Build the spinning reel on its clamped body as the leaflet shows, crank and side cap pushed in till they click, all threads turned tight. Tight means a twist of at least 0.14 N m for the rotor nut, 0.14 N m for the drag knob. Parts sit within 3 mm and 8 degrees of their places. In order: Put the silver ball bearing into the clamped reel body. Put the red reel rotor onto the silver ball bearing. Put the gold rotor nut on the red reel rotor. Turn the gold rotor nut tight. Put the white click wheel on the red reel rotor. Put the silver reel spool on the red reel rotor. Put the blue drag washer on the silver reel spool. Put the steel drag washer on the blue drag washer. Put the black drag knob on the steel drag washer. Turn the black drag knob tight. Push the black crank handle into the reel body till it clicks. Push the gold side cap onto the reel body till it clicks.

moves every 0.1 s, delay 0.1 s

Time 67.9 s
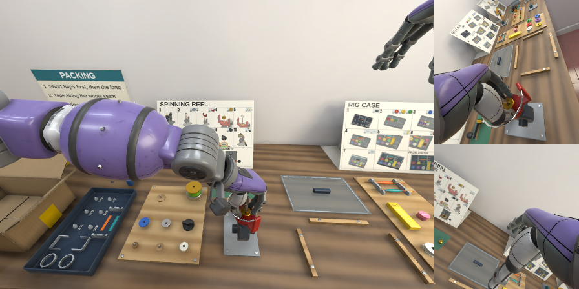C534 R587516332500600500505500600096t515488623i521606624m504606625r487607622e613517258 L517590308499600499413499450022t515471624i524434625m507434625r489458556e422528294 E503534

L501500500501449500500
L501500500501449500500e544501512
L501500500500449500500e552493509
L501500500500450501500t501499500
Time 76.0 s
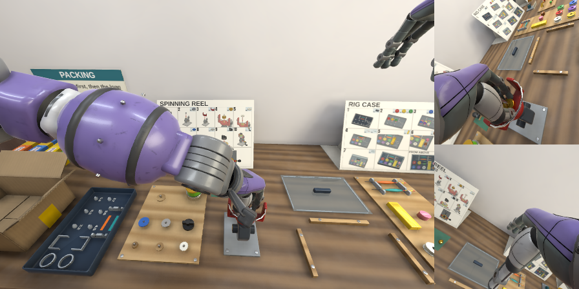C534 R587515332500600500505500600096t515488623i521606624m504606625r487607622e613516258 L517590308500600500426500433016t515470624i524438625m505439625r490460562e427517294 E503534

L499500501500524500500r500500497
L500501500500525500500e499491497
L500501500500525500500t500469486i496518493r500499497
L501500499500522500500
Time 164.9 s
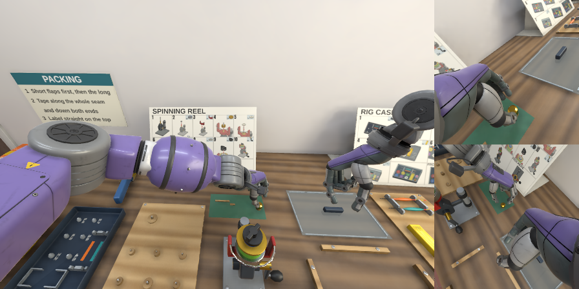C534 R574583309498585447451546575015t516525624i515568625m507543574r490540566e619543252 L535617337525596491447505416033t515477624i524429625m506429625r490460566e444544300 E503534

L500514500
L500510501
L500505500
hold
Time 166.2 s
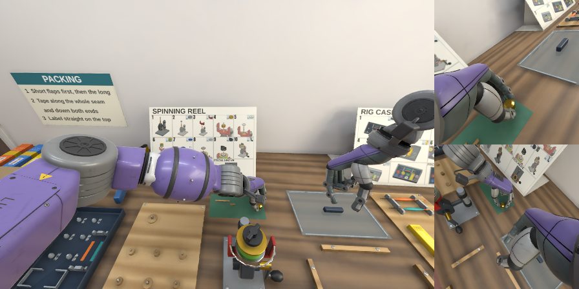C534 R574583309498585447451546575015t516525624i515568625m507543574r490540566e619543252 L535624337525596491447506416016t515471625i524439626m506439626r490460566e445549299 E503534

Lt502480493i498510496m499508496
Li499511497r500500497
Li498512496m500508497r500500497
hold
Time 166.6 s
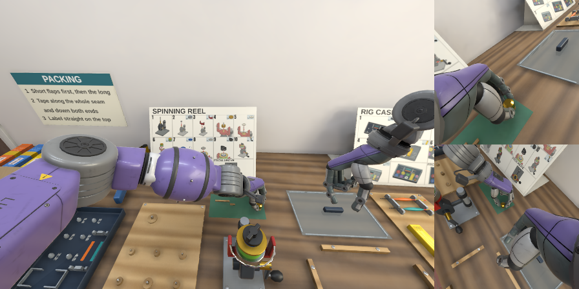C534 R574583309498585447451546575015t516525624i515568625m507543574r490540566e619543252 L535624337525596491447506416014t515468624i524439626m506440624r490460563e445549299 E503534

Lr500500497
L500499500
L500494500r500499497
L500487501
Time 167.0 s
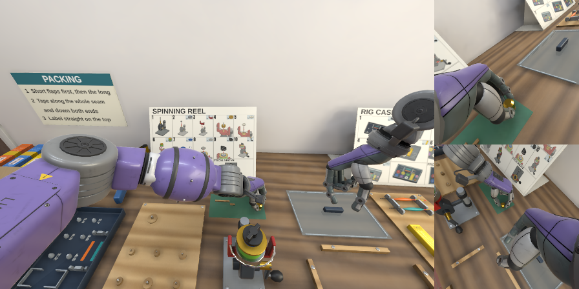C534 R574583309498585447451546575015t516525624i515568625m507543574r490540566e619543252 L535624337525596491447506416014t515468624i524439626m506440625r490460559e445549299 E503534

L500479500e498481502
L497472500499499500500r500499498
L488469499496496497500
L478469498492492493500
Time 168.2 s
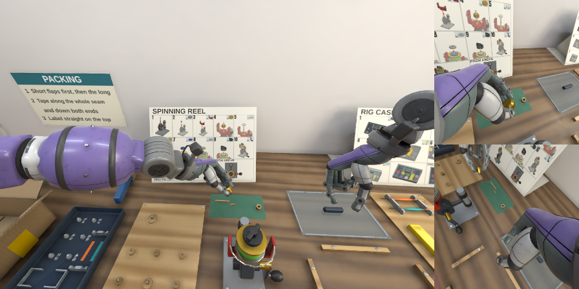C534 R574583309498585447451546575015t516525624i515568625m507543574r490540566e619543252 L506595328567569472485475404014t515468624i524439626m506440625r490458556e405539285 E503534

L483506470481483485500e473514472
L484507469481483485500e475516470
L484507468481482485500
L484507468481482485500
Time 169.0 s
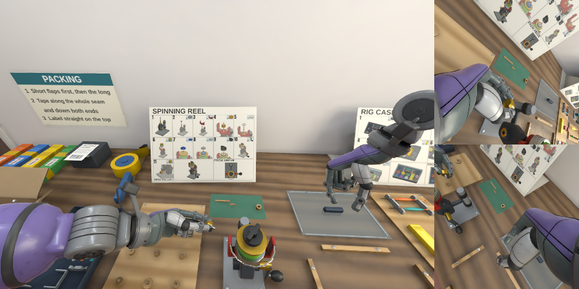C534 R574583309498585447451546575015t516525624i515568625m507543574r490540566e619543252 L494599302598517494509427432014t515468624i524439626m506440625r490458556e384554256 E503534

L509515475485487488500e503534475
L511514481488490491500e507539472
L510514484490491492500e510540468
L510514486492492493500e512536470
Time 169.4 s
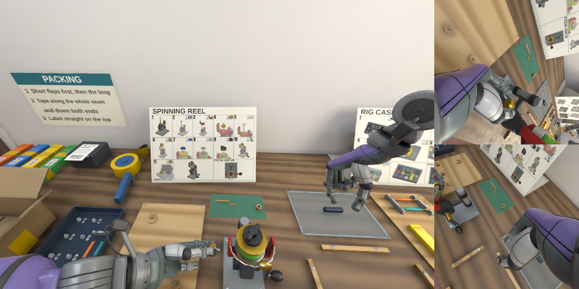C534 R574583309498585447451546575015t516525624i515568625m507543574r490540566e619543252 L497605291599499515506412453014t515468624i524439626m506440625r490458556e385573241 E503534

L512514491495495496500e515532478
L512511496498498499500
hold
L502501500500499500500
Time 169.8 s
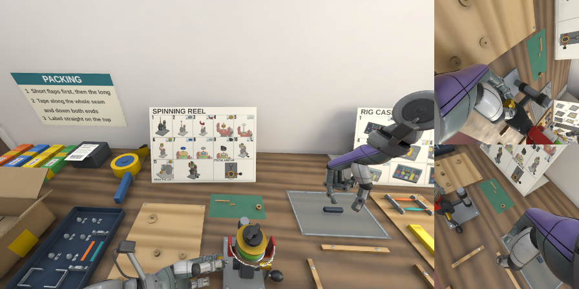C534 R574583309498585447451546575015t516525624i515568625m507543574r490540566e619543252 L502610288598495521504409459014t515468624i524439626m506440625r490458556e390582235 E503534

L500500500
hold
L501501500500501501500
L504501499500501502500
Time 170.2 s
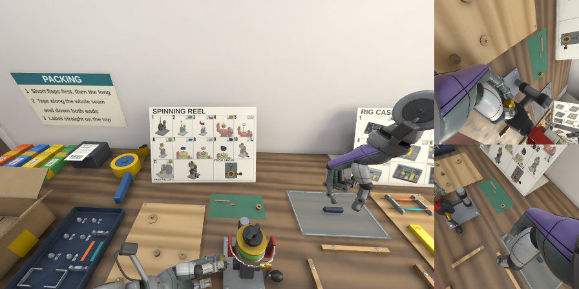C534 R574583309498585447451546575015t516525624i515568625m507543574r490540566e619543252 L502610288597494522504409459014t515468624i524439626m506440625r490458556e391583234 E503534

L507501499500501502500e507509499
L508501499e508511497
L506500500e507509497
L503500500
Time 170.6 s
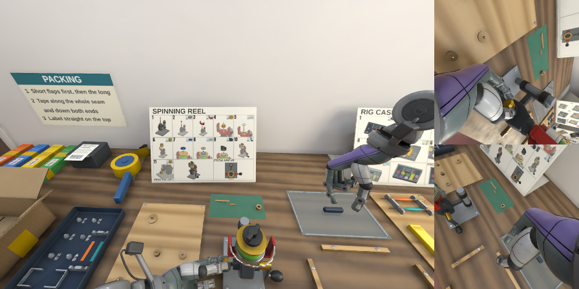C534 R574583309498585447451546575015t516525624i515568625m507543574r490540566e619543252 L504611287598497521505409459014t515468624i524439626m506440625r490458556e393586234 E503534

hold
hold
L502500500
L504500500e505506497
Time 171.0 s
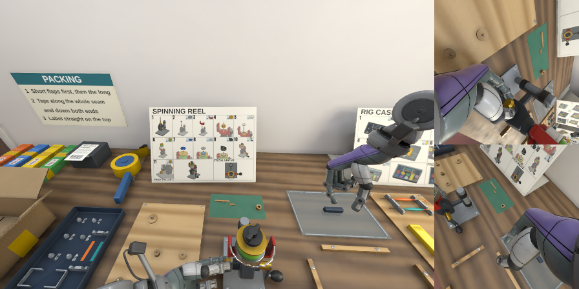C534 R574583309498585447451546575015t516525624i515568625m507543574r490540566e619543252 L505611287598497521506409459014t515468624i524439626m506440625r490458556e394587234 E503534

L505500500t503482494i498513495m500506497r500499500e507509495
L506500499e507508495
L507500499e508509496
L508500499e508509496
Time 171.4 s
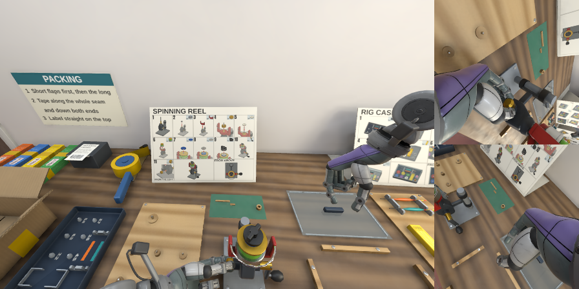C534 R574583310498585447451546575015t516525624i515568625m507543574r490540566e619544252 L507611287598497521506409459013t515468624i524440625m506441624r490457556e396589232 E503534

Le507508498
hold
hold
hold
L504500500
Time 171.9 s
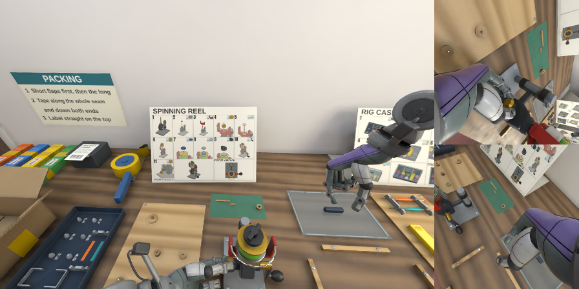C534 R574583309498585447452546575015t516525624i515568625m507543574r490540566e619543252 L507611287598497521506409459014t516469624i525440625m506441624r490457556e397591231 E503534

L501500500e501501496
L499500500e501501494
L497500500e499500495
L497500500e499500497
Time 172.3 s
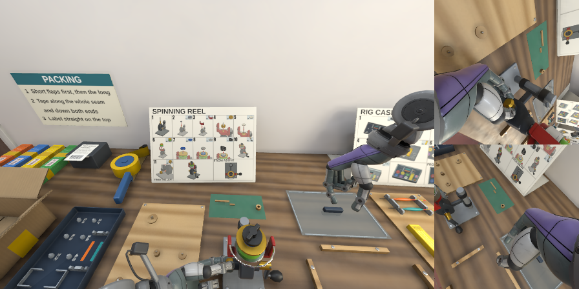C534 R574583310498585447451546575015t516525624i515568625m507543574r490540566e618543252 L506611287598497521505409459014t516469624i525440625m506440624r490457556e397591230 E503534

Le499499498
hold
hold
L500500500
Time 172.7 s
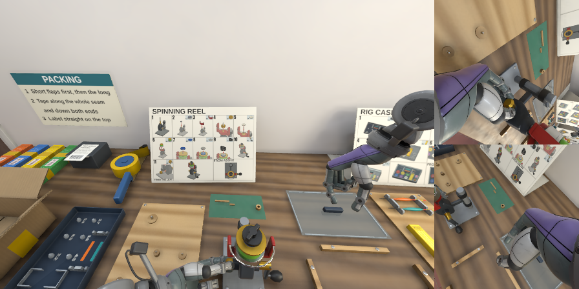C534 R574583309498585447451546575015t516525624i515568625m507543574r490540566e618543252 L506611287598497520505409460014t515469624i525440625m506440624r490457556e397591229 E503534

hold
Lt502481494m500506499
L499500500
Lt501484495i497511496m500505499
Lt501493499i499505499m500502499
Lt500501500i500499500m500500499
Lm500498499
Lt500502499i500498499m500498499
Li500498500m500497500
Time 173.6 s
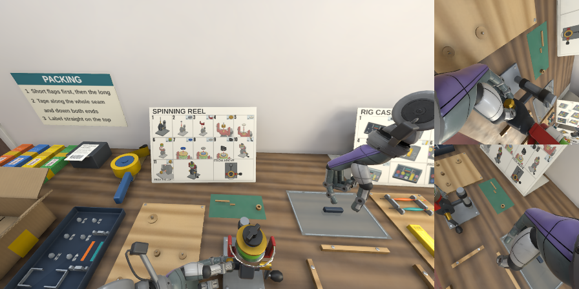C534 R574583310498585447451546575015t516525624i515568625m507543574r490540566e619543252 L506611287598497521506409459017t515471624i525438626m506439625r490457556e397591229 E503534

Lt500504500i500495500m500495500
Lt500505500i500494500m500494500r500502505
Lt500503501i499495500m500495501r500501505
Li499498500r500501505
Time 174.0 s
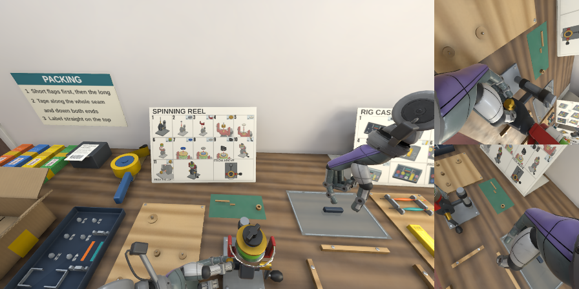C534 R574583310498585447451546575015t516525624i515568625m507543574r490540566e619543252 L506611287598497521506409459027t515475624i525432625m506434624r490458558e397591229 E503534

Lr500501505
L493499501m500499500r500501505e495495497
L484499504t500501500i500499500m500499500r500501504e489489495
L480495509t500502500i500498500m500497500e485483501
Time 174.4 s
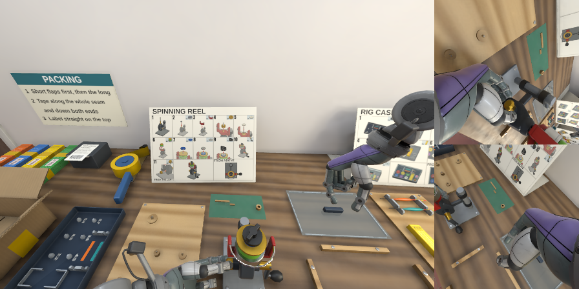C534 R574583310498585447451546575015t516525624i515568625m507543574r490540566e618543252 L504610288598497521506409459029t515475625i524431625m506431625r490459565e396590228 E503534

L481489514t500501500i500499500m500499500e484480509
L482484518t500504500i500496500m500496500e485479514
L485482519t500501500i500499500m500499500
L487484517t500505500i500496500m500496500
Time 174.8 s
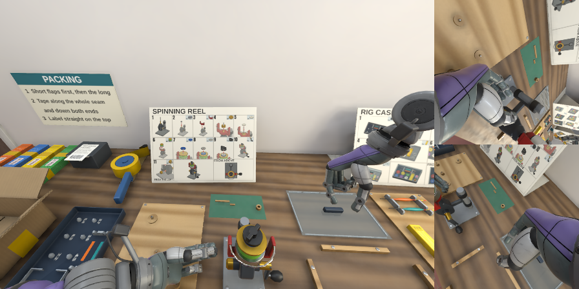C534 R574583309498585447451546575015t516525624i515568625m507543574r490540566e619543252 L496605294598497521506409460034t515477625i524429625m506428625r490460566e390582231 E503534

L490487514
L494493508
L498497503
hold
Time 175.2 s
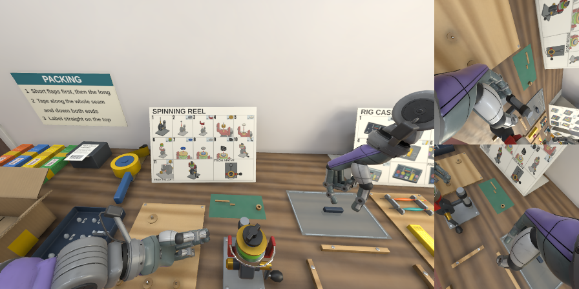C534 R574583309498585447451546575015t516525624i515568625m507543574r490540566e619543252 L492601299598497521506409460041t515481625i524426625m506425625r490460566e386576235 E503534

hold
hold
hold
hold
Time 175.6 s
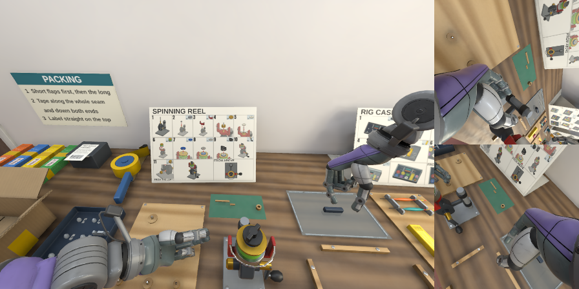C534 R574583309498585447451546575015t516525624i515568625m507543574r490540566e619543252 L492601299598497521506409459041t515481625i524426625m506425625r490460566e386576236 E503534

hold
hold
hold
hold
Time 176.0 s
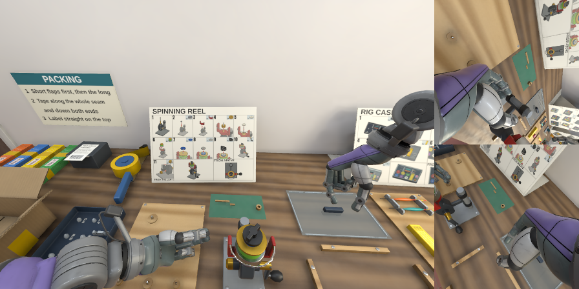C534 R574583309498585447451546575015t516525624i515568625m507543574r490540566e619543252 L492601299598497521506409459041t515481625i524426625m506425625r490460566e386576236 E503534

done
